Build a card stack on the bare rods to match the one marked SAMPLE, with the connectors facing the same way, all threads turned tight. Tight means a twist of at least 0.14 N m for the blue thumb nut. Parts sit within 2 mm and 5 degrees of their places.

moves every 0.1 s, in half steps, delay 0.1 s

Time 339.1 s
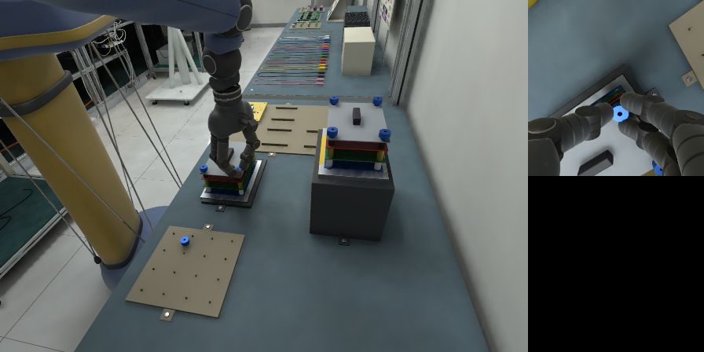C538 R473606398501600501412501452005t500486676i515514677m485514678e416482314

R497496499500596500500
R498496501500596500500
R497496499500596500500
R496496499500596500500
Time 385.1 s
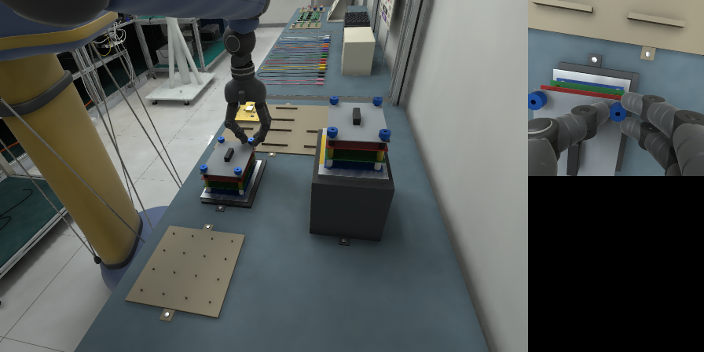C538 R479606433500600500599500487013t500481677i515516678m485517678e443495336

R496498501500496500500i500502500
R496498501500468500500i500502500
R497496499500430500500
R497494499499412498500
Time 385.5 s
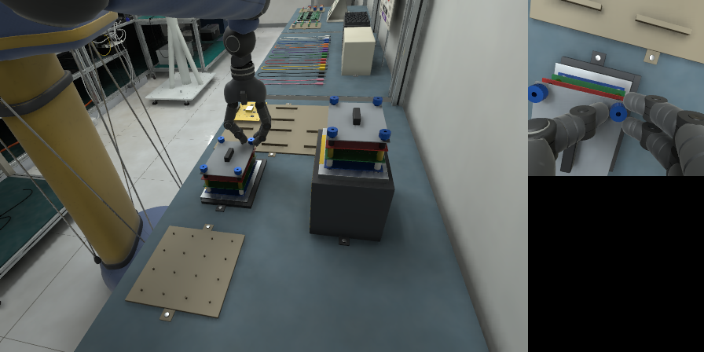C538 R478606433500600500599500513015t500480676i515518678m485518678e443494336

R497494499499406498500e498488494
R500496500500406500500
R500496500500406500500
R500496500498406501500
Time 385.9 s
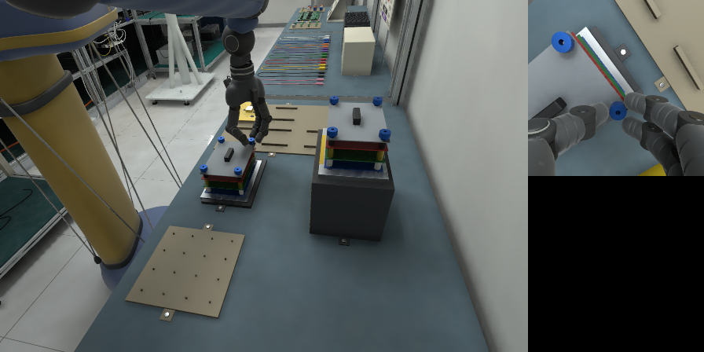C538 R479605432501600500567499574015t500480676i515518678m485518678e443493335

R500496500498408501500e501490497
R501496502500406500500
R501498502500406500500
R501498502500408500500e501488497
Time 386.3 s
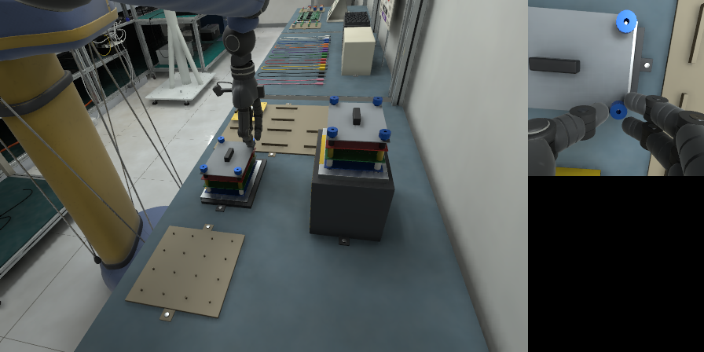C538 R479605432501600500503500600015t500480676i515518678m485518678e443491335

R501496502500406500500
R501496502500408500500
R499498503500406500500
R499496504499408498500e502490499
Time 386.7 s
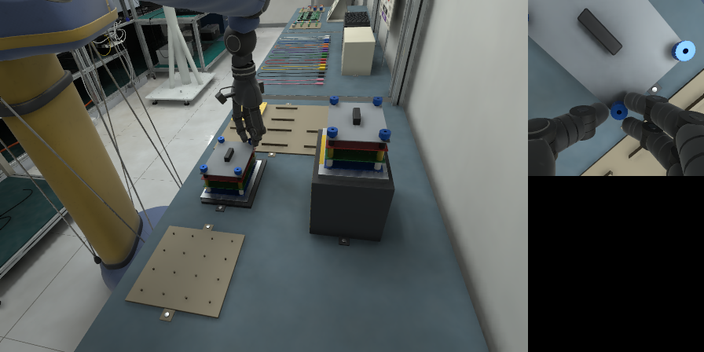C538 R480605432501600500437500578015t500480676i515518678m485518678e444489335

R499496504499408498500
R500496506500408500500
R497498505500408500500e502488499
R499498504500406500500
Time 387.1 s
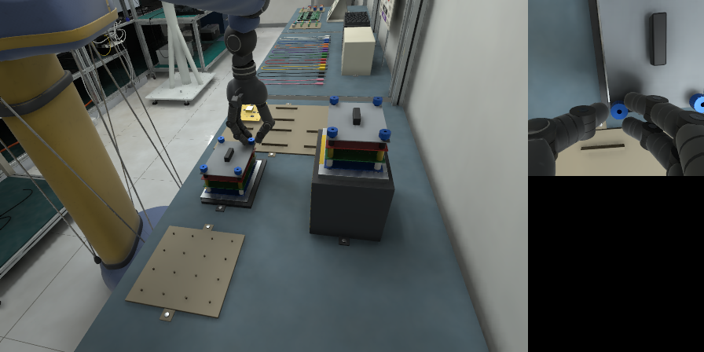C538 R480605433501600501402501519015t500480676i515518678m485518678e445487336

R499496504500406500500
R497498503500404500500
R497498503499404498500
R497496503499402498500e505486503
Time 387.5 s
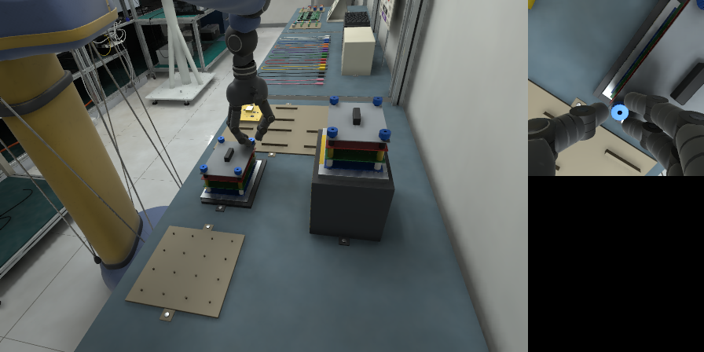C538 R480605433501600501414501449015t500480676i515518678m485518678e446485336

R496496506500402500500
R496498506500402500500
R495500504500404500500t500501500i500498500m500498500
R494498502500404500500t500504500i500495500m500495500
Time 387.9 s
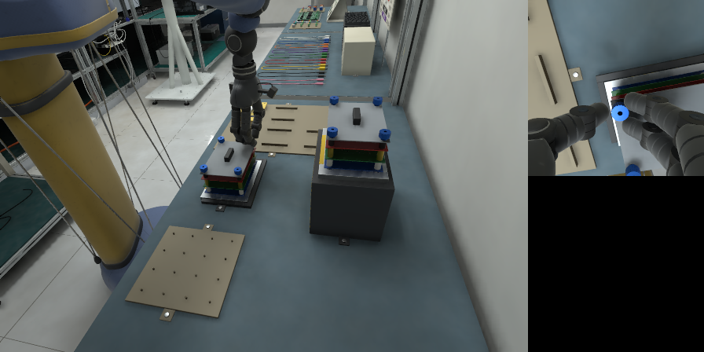C538 R480606434500600501471501404015t500480676i515518678m485518678e448483337

R494498502500404500500m500495500e503490501
R494500502500420500500t500504501i500495500m500495500
R497498503500460500500t500501501i500499500m500499500
Rt500502499i500497499m500498499
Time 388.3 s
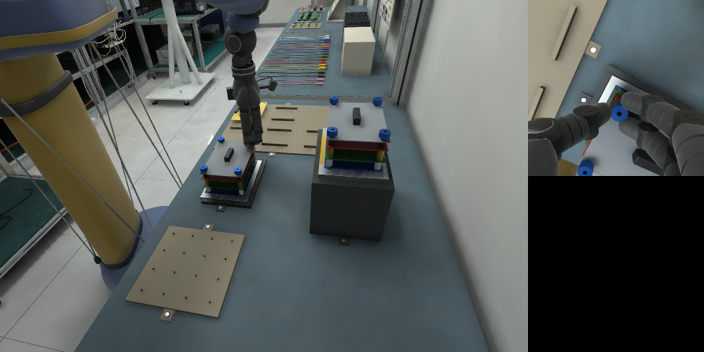C538 R479606434500600501525501403008t500484677i515515679m485514679e449481338

Rt500506497i500494498m500495498
Rt500507496i500493497m500494497
R499498503500518500500t500505498i500494498m500495498
R501498502500556500500
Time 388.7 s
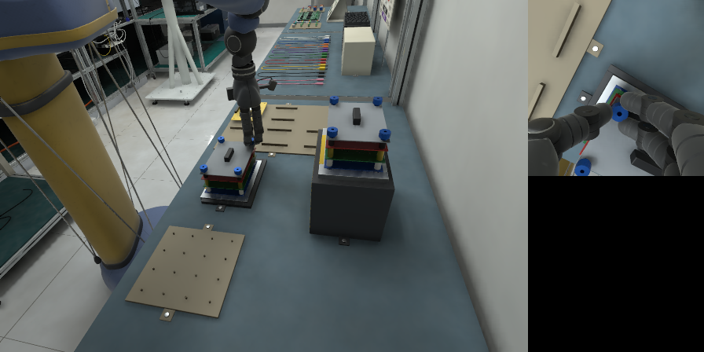C538 R479606434500600501520501402006t500485676i515514678m485513678e448482338

R501496502499584498500t500505498i500495498e494504496
R501496502499594498500t500506497i500495498m500494498
R503498501500596500500t500508496i500494497m500493497
R503496501500594500500
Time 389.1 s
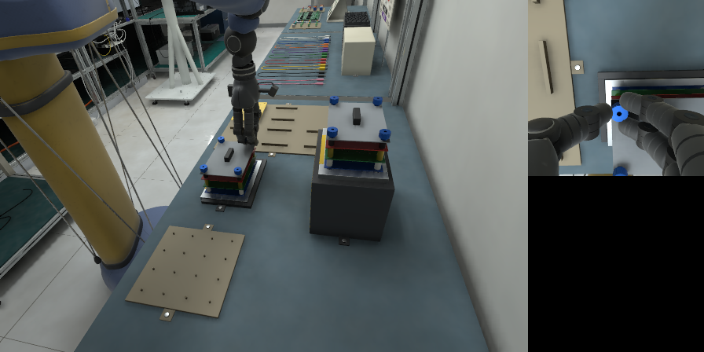C538 R480606434500600501454501411006t500485676i515513678m485513678e448484337

R500496500500596500500t500507497
R500496500500598500500e492506494
R500496500500596500500
R500496500499594498500
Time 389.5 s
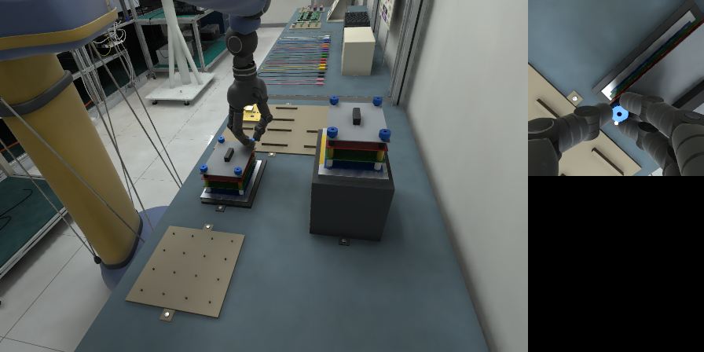C538 R480606433501600501407501463005t500485675i515513678m485513678e446485337

R498496501499596498500
R498496501500596500500e492508494
R498496501500596500500
R498496501500596500500
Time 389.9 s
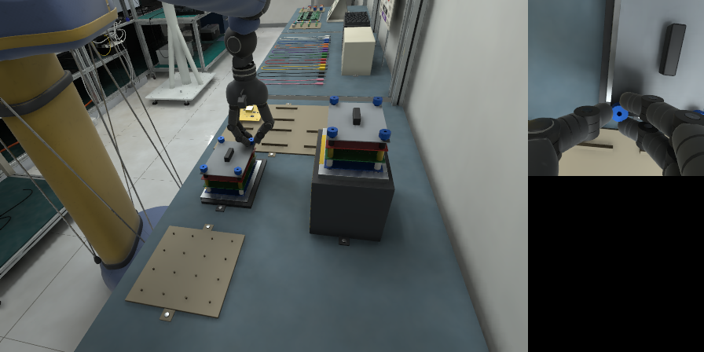C538 R480606433501600500406501534005t500485675i515513677m485513677e445488336

R498496501500596500500e492508494
R498496501500594500500
R496496501500594500500
R496496501500596500500e495504497
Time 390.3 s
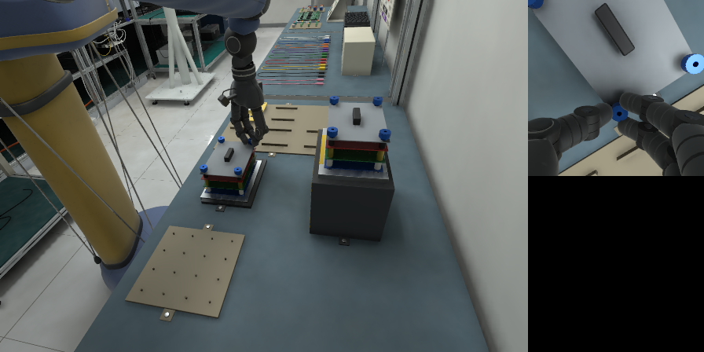C538 R479606432501600500452500588005t500485676i515513677m485513677e444490335

R496496501499596498500
R497496503499594498500
R497496503500594500500
R497496503500596500500e494506496
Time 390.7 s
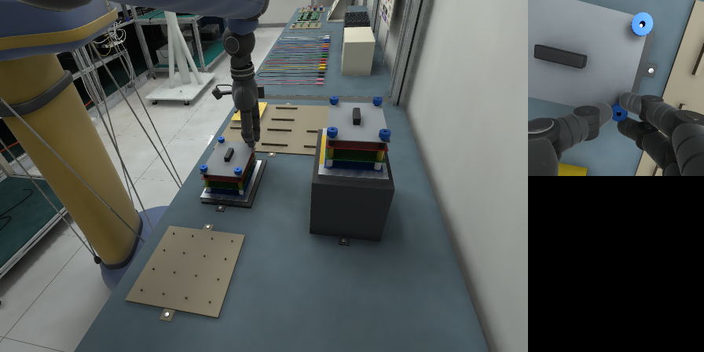C538 R479606432501600500523500597005t500485676i515513677m485513677e443492335

R497496503500596500500
R497496503500596500500
R497496503500596500500
R497496505500596500500e494504496
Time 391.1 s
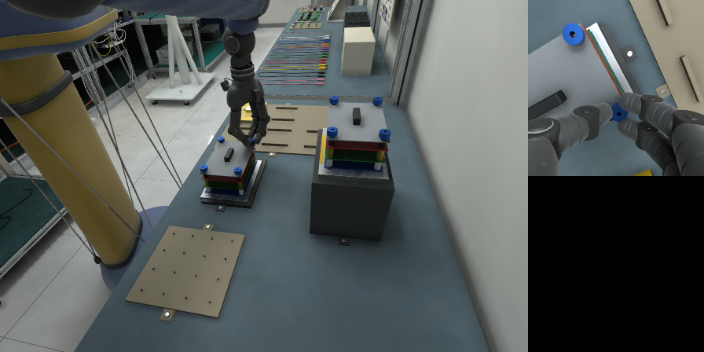C538 R478606433500600500582500558005t500485676i515513677m485513677e443494336

R497496505499594498500
R497494505499592498500
R499496504500564500500
R499496503500526500500
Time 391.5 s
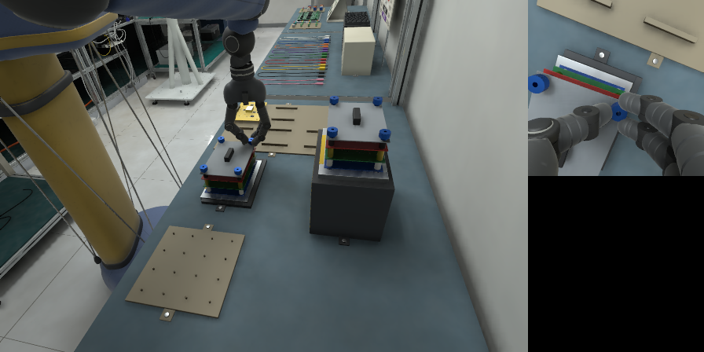C538 R478606433500600499600500500005t500484676i515512677m485513677e442495336

Rt500509497i500497499m500494498
hold
Rt500507497m500495498
R499496503500496500500t500503499i500499500m500498500e501488496
R499496503500492500500t500499500i500500499m500501500e503482495
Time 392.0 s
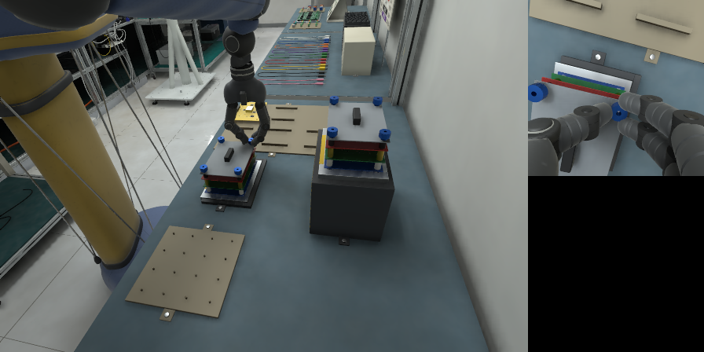C538 R478606433500600499600500497005t500484676i515512677m485513678e443494336

R499496503500472500500t500498500i500502500m500502500e508472498
R498496501500446500500t500497500i500503500m500503500
R498496501500432500500t500496500i500504500m500504500
R497496499500424500500t500495500i500506500m500506500e496492493
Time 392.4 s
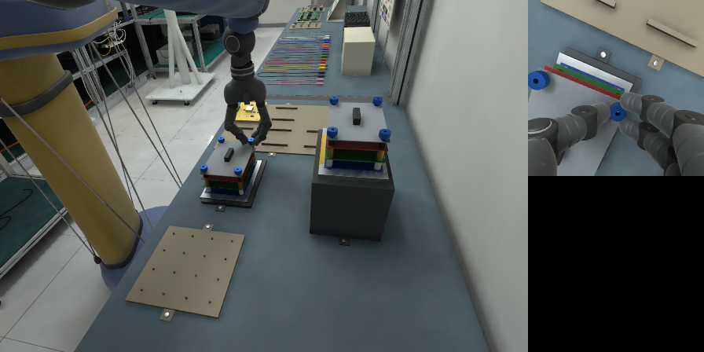C538 R478606433501600499597500526011t500481676i515515677m485516678e444491336

R497494499500414500500t500497500
R497494499500408500500i500504501e499488496
R498496501500406500500i500503501m500502500
R501496502500406500500
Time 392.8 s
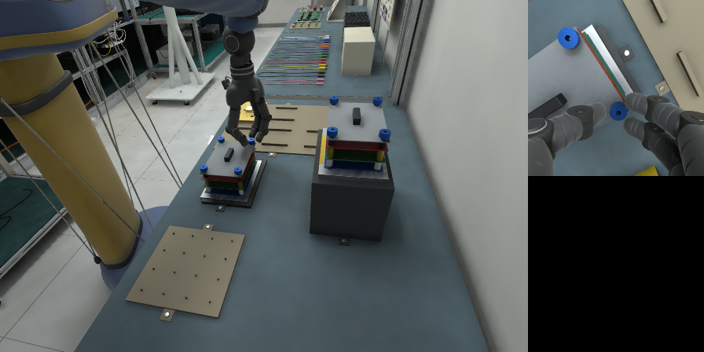C538 R479605432501600500561500579020t500478676i515520678m485521678e445488336

R501498502500406500500t500499500e501488497
R500498500500406500500
R501496502500408500500
R503496503499406498500
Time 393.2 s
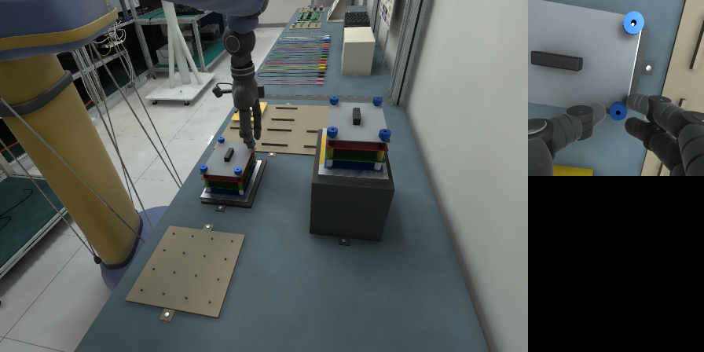C538 R479605432501600500494500600022t500477676i515521678m485521678e445486336

R504498507499404498500e506490504
R503498510498404501500e511488507
R502498512498404501500e511490507
R499500511500404500500e506494504
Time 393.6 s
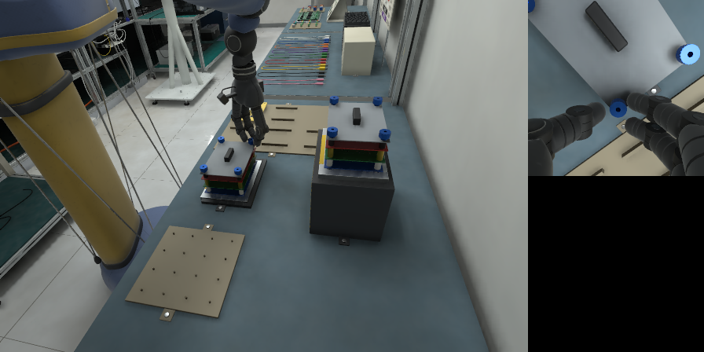C538 R480605434501600500430501571022t500477676i515521678m485521678e448484337

R496498508500402500500e502494499
R494498506500408500500
R493498504499440498500
R497498503499478498500
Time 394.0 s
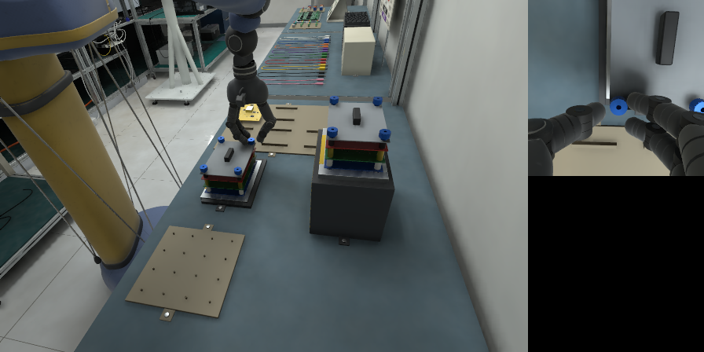C538 R480606435501600501401501511022t500477676i515521678m485521678e449483338

hold
hold
R498498501
Rt500504500i500496500m500497500
Ri500495500m500496500
